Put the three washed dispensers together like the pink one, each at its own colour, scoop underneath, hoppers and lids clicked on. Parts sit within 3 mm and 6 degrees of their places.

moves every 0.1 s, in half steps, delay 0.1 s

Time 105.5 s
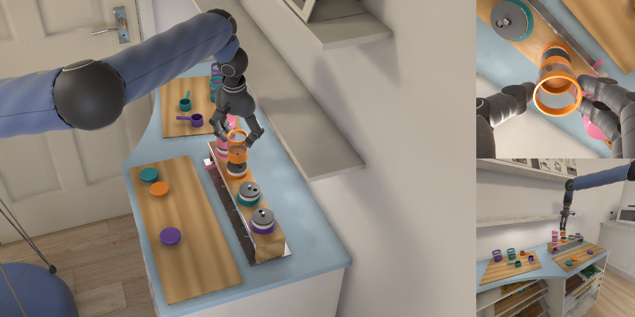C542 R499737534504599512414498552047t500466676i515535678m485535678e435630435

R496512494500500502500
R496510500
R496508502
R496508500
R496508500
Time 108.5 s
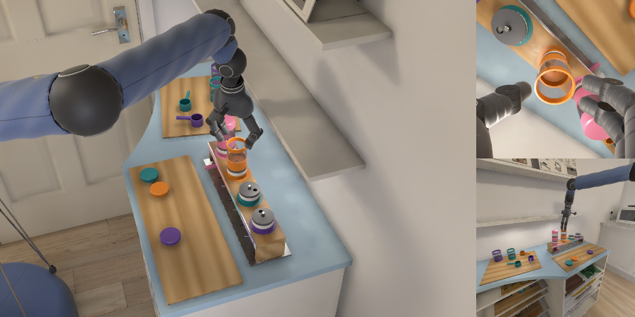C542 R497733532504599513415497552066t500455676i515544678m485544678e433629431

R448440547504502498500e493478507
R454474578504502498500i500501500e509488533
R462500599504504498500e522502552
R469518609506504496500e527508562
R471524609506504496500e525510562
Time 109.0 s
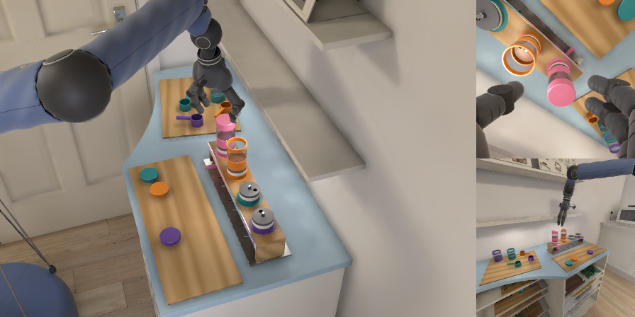C542 R485721546508598516417497555078t500449676i515549678m485550678e432624434

R472526603508504495500e525514564
R474526602508504495500e525520564
R477528604508504495500e526522568
R479532606507504493500e524522570
R479534606509504493500e522524572
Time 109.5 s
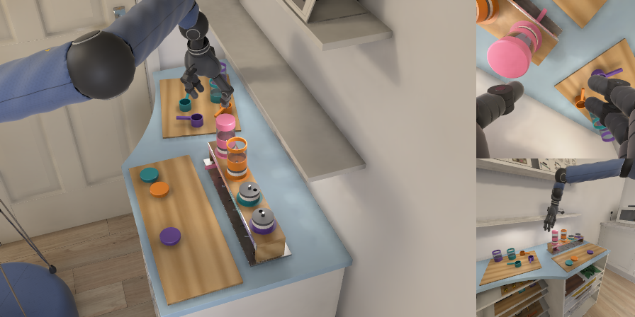C542 R479729575512597521419498558078t500449676i515549678m485550678e438626454

R479534606509506493500e520528575
R481534604507506493500e519530579
R483534604507504493500e515528581
R485534604507504493500e513530583
R487536603507504493500e511536585
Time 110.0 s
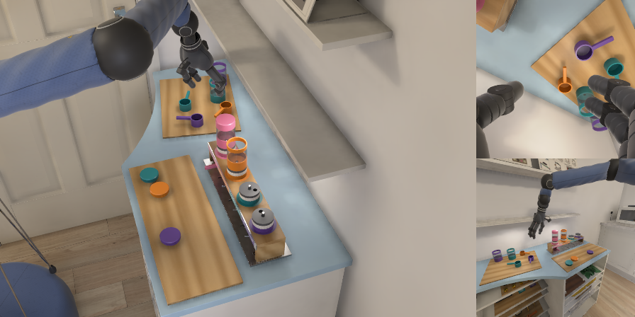C542 R474739603518595526421498562079t500449676i515549678m485550678e443631476

R489538605507504493500e507536590
R491540605507504493500e503536590
R497540603507504493500e500538590
R503542602505504494500
R512544595505502494500
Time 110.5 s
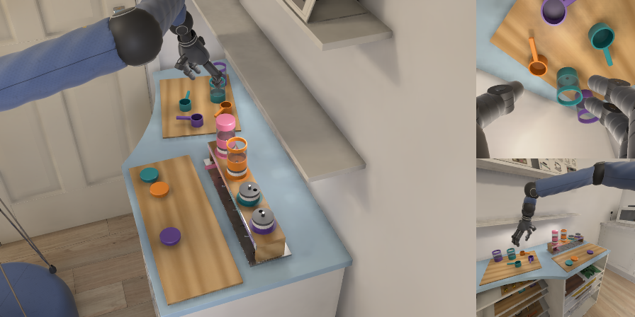C542 R472750631523593530424498565079t500449676i515549678m485550678e443639502

R519544587506502496500
R525538562506502496500
R527526538504502496500
R519512514e498514520
Re499502508
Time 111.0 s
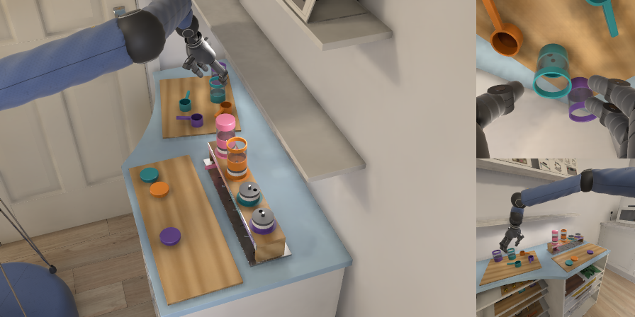C542 R477761651526591532425498566079t500449676i515549678m485550678e442649520

hold
hold
hold
hold
R500498500
hold
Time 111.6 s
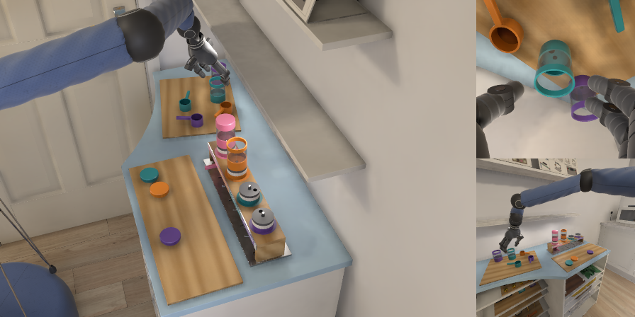C542 R479761651527591532425498566079t500449676i515549678m485550678e442649520

hold
R498496500
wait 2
R500512502t500505500i500495500m500495500
R500526504
R500534504t500505500i500495500m500495500
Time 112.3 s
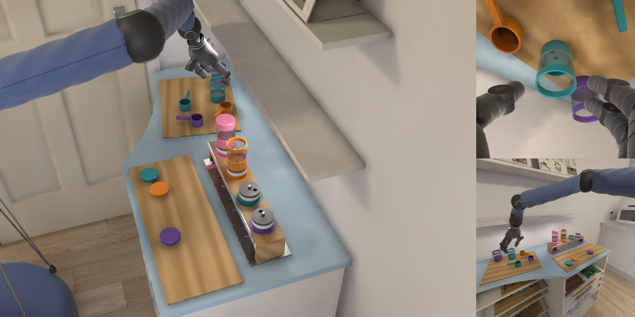C542 R479763651527591532425498566075t500451676i515548678m485548678e442649520

R500530504t500505500i500495500m500495500
R498522504t500505500i500495500m500495500
R498512504t500505500i500495500m500495500
Rt500505500i500495500m500495500
Rt500505500i500495500m500495500
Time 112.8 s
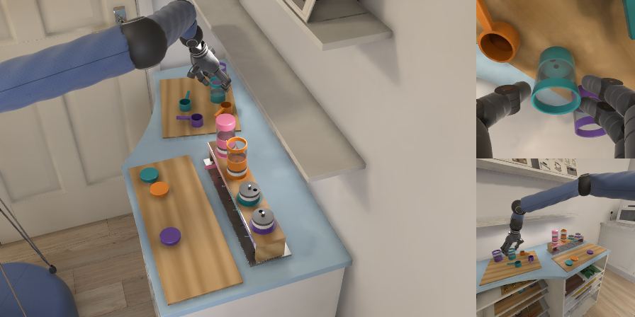C542 R480770652527591532425499566060t500458676i515540678m485541678e442654522

Rt500504500i500495500m500495500
Rt500505500i500495500m500495500
Rt500499500i500499500m500495500
Rt500505499i500496499m500497499
Rt500516496i500488497m500489497
Rt500527492i500481495m500482495
Rt500528490i500479494m500479494
R496494500t500528491i500477494m500478494
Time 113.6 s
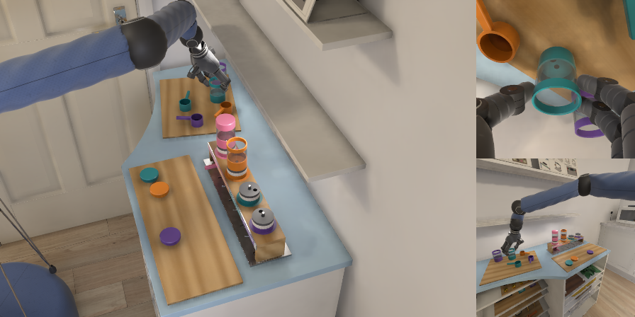C542 R480770652527591532425498566049t500464676i515535678m485535678e442655522

R494480499
R488462495
R464446483
R443438469e501458464
R439446441e505456443
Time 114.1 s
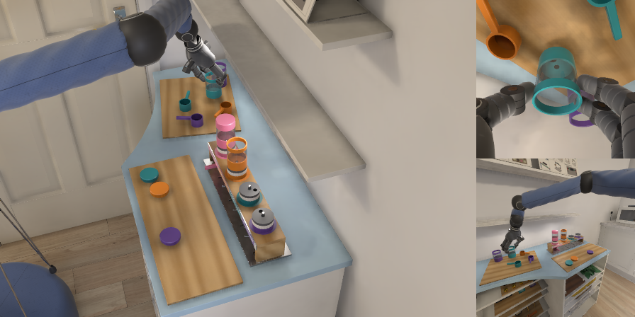C542 R475762649527591533425498566048t500465676i515535678m485535678e442650519

R445458416e509464421
R457470399e512474405
R465474395e510478401
R469476394
R471478392
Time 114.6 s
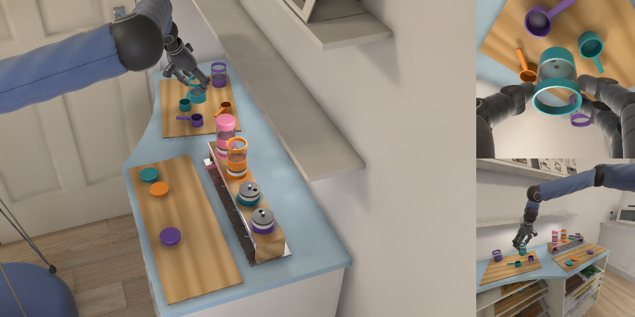C542 R463752626528590533425499566048t500465676i515535678m485535678e444640497

R473480392
R477480392e495488394
R481480389e491488392
R483478389e487492389
R487478389e482498385
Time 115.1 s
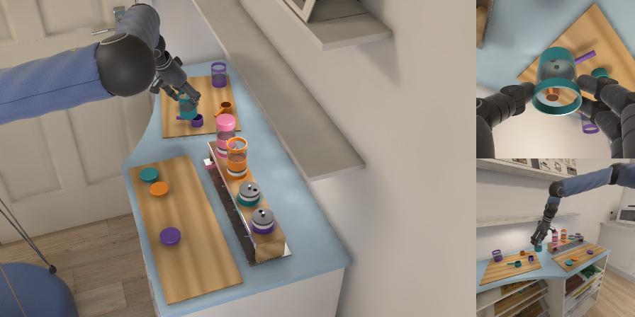C542 R458747596528590533425499566048t500465676i515535678m485535678e444636468

R493480388e478504381
R499478388e474508380
R503480387e468510378
R509478389e462512381
R515478390e458520381
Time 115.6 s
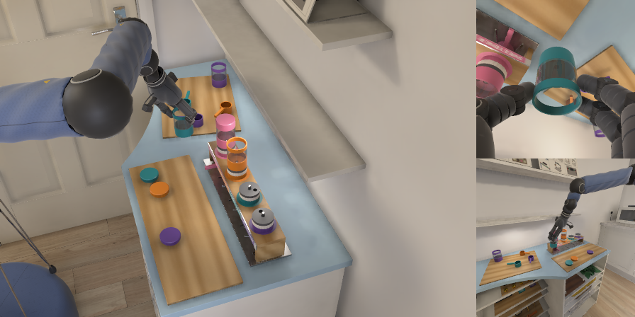C542 R458742566528590533425499566048t500465676i515535678m485535678e437636437

R519476392e452520382
R525480392e448524386
R529478395e447528394
R534478399e448532402
R542478400e446532408
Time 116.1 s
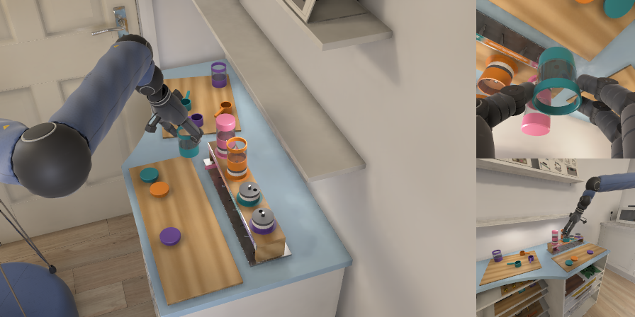C542 R465736537527590533425498566048t500465676i515535678m485535678e424641406

R548480402e449532420
R556484407e454532432
R565488416e463528447
R580496429e479524470
R592500444e493512487
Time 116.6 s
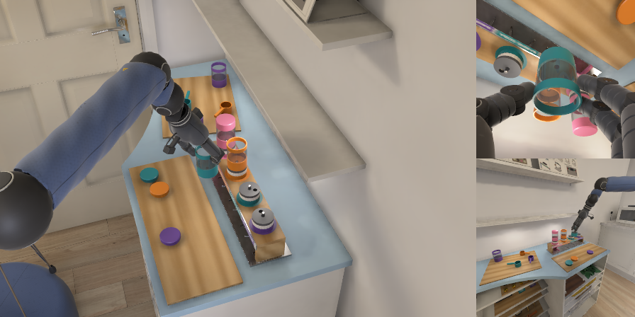C542 R480733512527591533425498566048t500465676i515535678m485535678e412649387

R598510470500500498500
R596514490
R575516504
R553510512
R525502510
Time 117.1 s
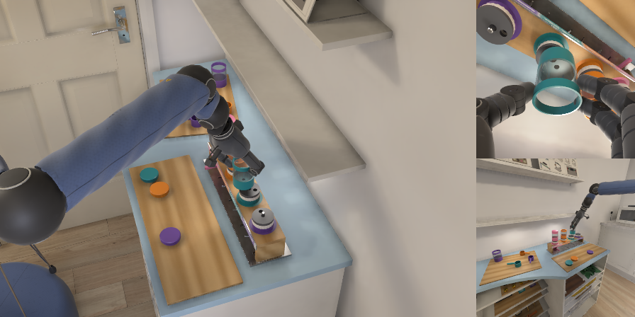C542 R504737506526591533425498566048t500465676i515535678m485535678e415650391

hold
hold
hold
hold
hold
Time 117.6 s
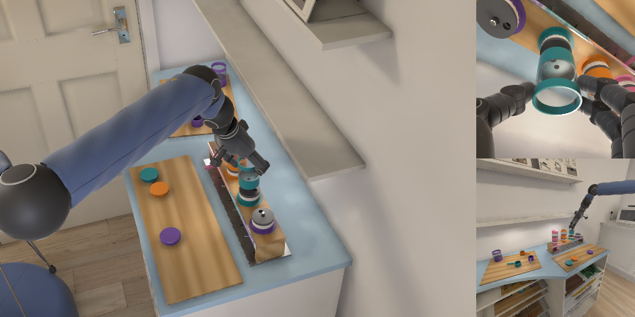C542 R506737507527590533425499566048t500465676i515535678m485535678e417650393

R496496502
R494496502
hold
hold
hold
R500500500500500502500
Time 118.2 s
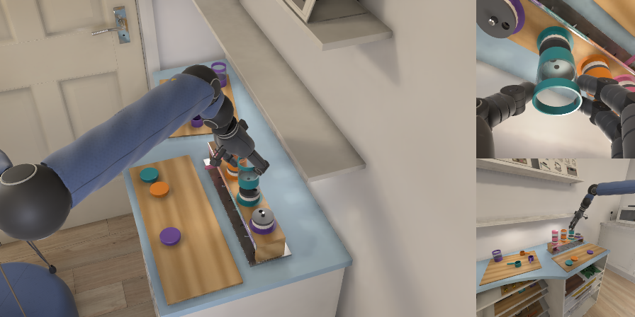C542 R506737507527590533425499566048t500465676i515535678m485535678e417650393

R504504500498500504500e507494509
R502506500
R500506502
R496508500
R496506500
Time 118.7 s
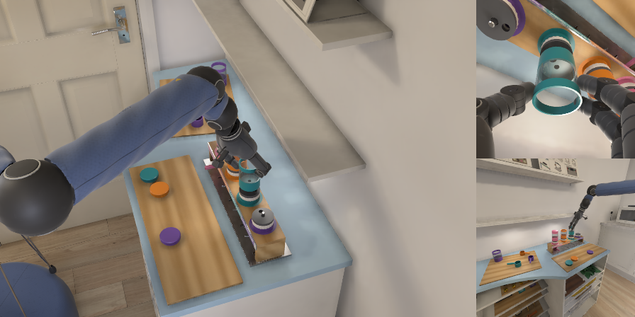C542 R507740507525591532425498566048t500465676i515535678m485535678e418649394

R498506500
R498508500
R498508500
R496506500
R496502502
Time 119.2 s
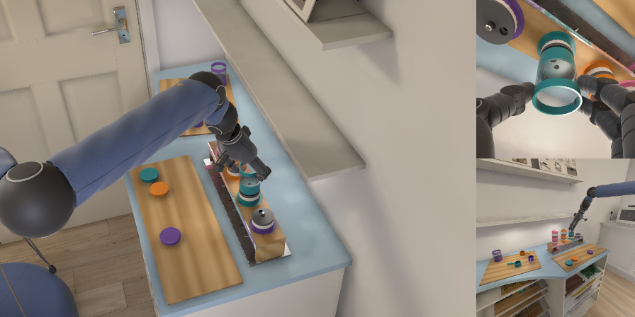C542 R507743507525591532425498566048t500465676i515535678m485535678e418650394

R496502502
R498504502
R498508500
R498512500
R498518500500500502500
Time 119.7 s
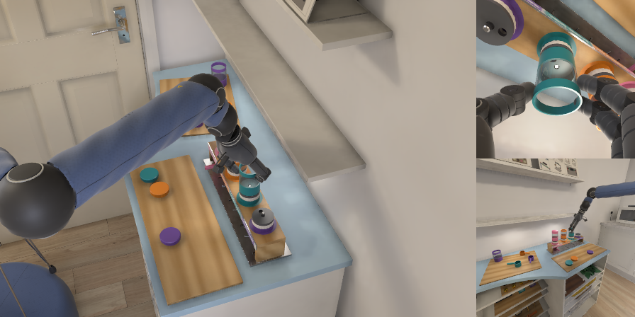C542 R507744507526591532425498566048t500465676i515535678m485535678e418651394

R498520500
R496522500
R496522500
R496520500
R496510500
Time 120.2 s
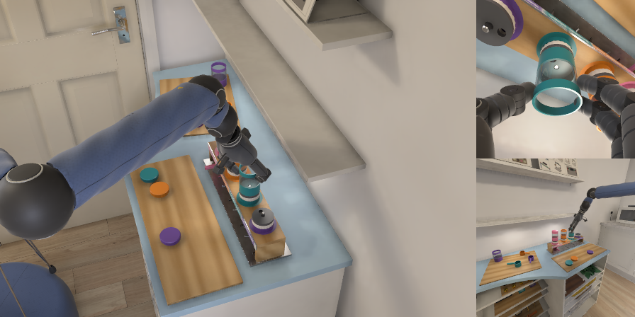C542 R507744507526591533425497566048t500465675i515535677m485535677e419652394

R496502500
R496500500
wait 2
R496500500t500514497i500488498m500489498
Rt500501500i500499500m500499500
R496498500t500499500i500501500m500501500
R496494500t500498500i500503500m500502500
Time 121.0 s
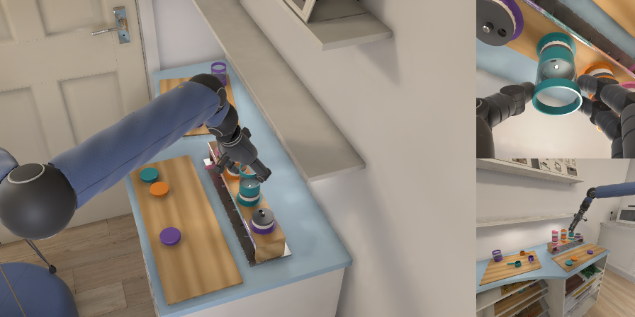C542 R507744507525591532425497566050t500463676i515536678m485536678e419651394

R496474502t500497500i500503500m500503500e498490502
R495452508t500492500i500508500m500508500e498480504
R485434533t500486500i500512500m500514500e505474516
R475434560500500498500t500489500i500510500m500511500e514470529
R471448583m500506500e521472538
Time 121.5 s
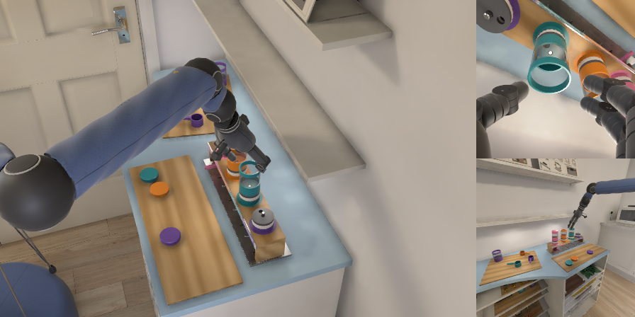C542 R505734511525591533425497566072t500452676i515546678m485547678e418647395

R468464595502500498500e528476550
R464480599t500499501e531480554
R462486601e531482556
R462490601502500498500e531484560
R460494602e531486562
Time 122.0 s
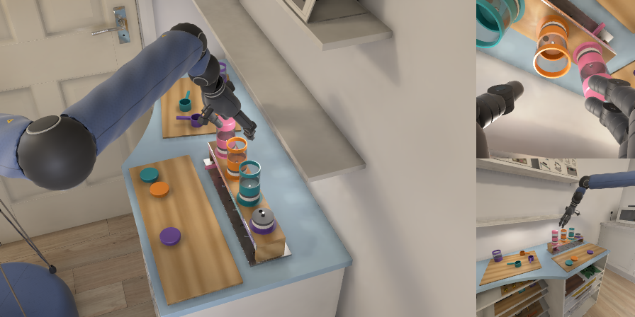C542 R497727537527590533425498566079t500448677i515550678m485550678e426639409

R460496602504500498500e529486564
R462498603504500498500
R462500601
R462502601504500498500e528494574
R462504601e526494576
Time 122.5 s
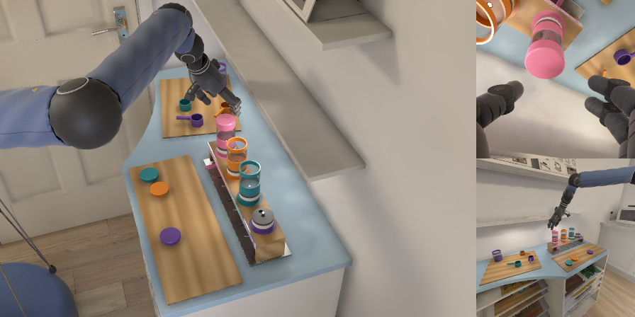C542 R487727564528589535425498567079t500448677i515550678m485550678e434635429

R462504601504498496500e525496580
R462506601e523498582
R462506601504500498500e521500587
R462508601504500498500e519502587
R464510601504500496500e518504591
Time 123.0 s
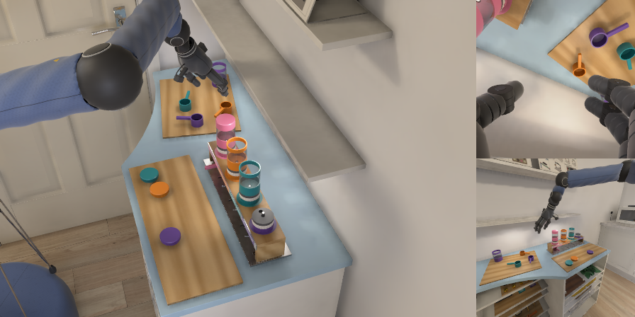C542 R478729592530588537425498566079t500448677i515550678m485550678e440632452

R466510603e516508593
R468510603504500498500e512510593
R470514603504500498500e508512594
R472514601504500496500e506516596
R474516602e502516598
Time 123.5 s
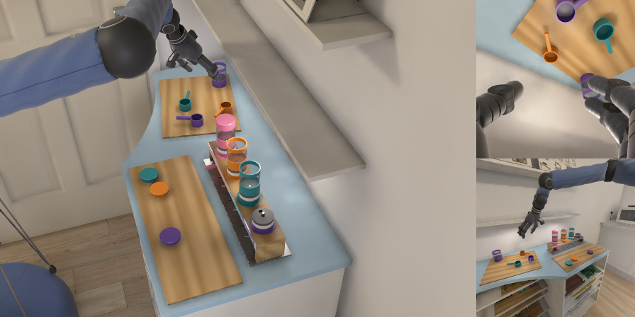C542 R470734620532586539425498566079t500448677i515550678m485550678e443632478

R476520602e500520598
R483524604504500496500e498526596
R488524601e494528595
R492530601e492534595
R500534600504500498500e490540593
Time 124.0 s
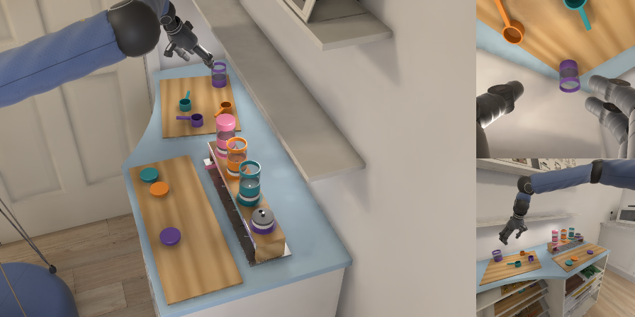C542 R466740647534585540425498566079t500448677i515550678m485550678e442636505

R512542595504500496500e489546587
R523548588e489554579
R536550575504500496500e490556571
R545554560e491556557
R543544539e495550539
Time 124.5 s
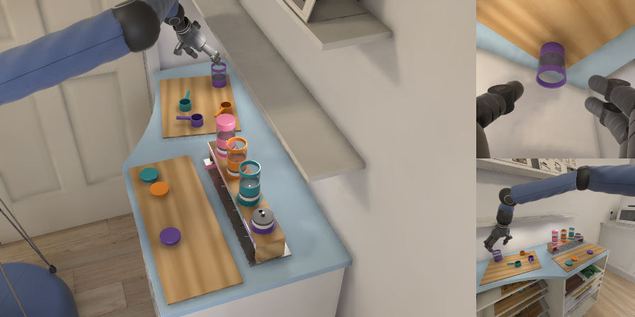C542 R472753671535584541425499567079t500448677i515550678m485550678e438647529

R534530521e498538522
R521514506e501524508
R506502501502500498500e500510504
hold
hold
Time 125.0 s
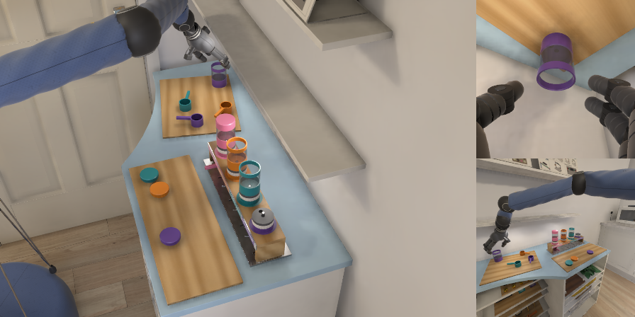C542 R478759675536583542425498566079t500448677i515550678m485550678e437654535

hold
hold
R500498500
hold
hold
hold
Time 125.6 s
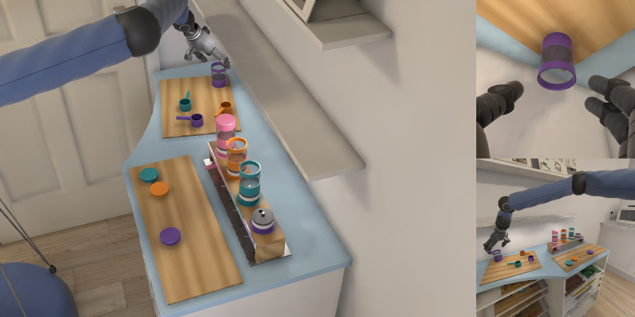C542 R479759675536583542425498566079t500448677i515550678m485550678e437654535

R500514504t500505500i500495500m500495500
R503532508
R503542510500498500500t500505500i500495500m500495500
R503536508t500505500i500495500m500495500
R500528506t500505500i500495500m500495500
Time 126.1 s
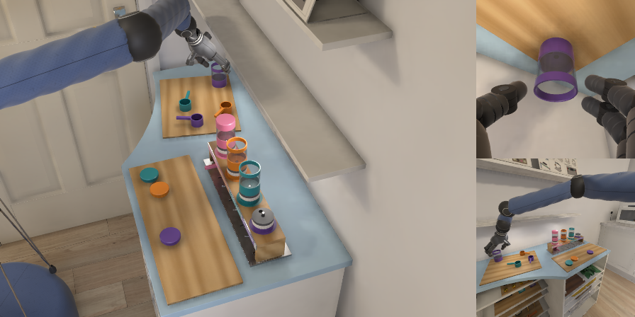C542 R480766677536583543425498566069t500453677i515545678m485545678e437658536

R498520504t500505500i500495500m500495500
R500508502t500505500i500495500m500495500
Rt500505500i500495500m500495500
R498498500t500506500i500495500m500495500
Rt500506500i500495500m500495500
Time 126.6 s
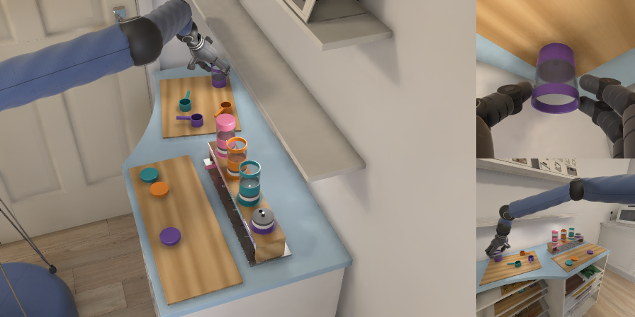C542 R480770677536583543425498566055t500461677i515538678m485538678e437662537

Rt500501500i500495500m500499500
Ri500499500
Rt500512497i500493498m500492498
Rt500523493i500485496m500483496
Rt500531489i500478494m500477494
R498494500
R494480497i500478494m500476494
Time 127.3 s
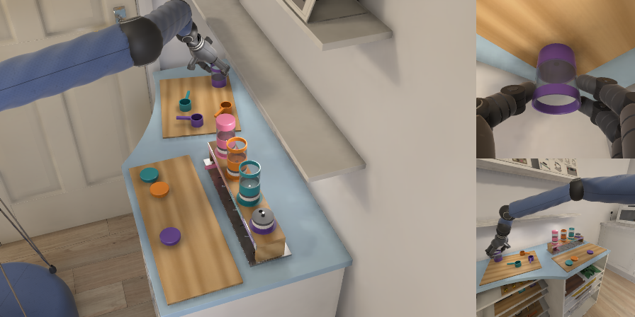C542 R480771677536583543425498566048t500465676i515534678m485536678e437662537

R487464493e499478492
R464446483t500528491e501460484
R443438471
R443448441500498500500
R455464413
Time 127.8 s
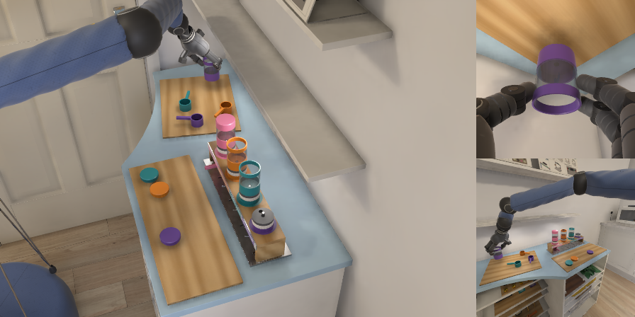C542 R472759672536583543425498566048t500465676i515534678m485536678e438653532

R467474396498498500500e524472406
R473478394498498500500e520472404
R477480392498496502500e520480398
R479482389e517486394
R483482391e511484397
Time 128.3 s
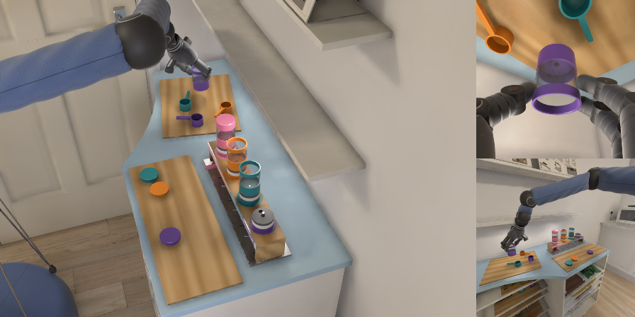C542 R465753644535582544423499564048t500465676i515534678m485536678e444645507

R483484391498498500500e507486395
R485486391498496500500e505492389
R487484391e501494386
R487484389498498502500e496498382
R489484391498496502500e490498384
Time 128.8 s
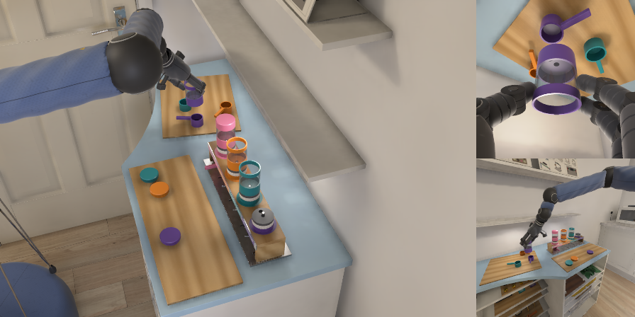C542 R461749614535582545422499562048t500465676i515534678m485536678e446641477

R493482390e486500379
R495484388e482508377
R499484388500498500500e474508376
R501484390500496500500e467510374
R503484391498496502500e464516377
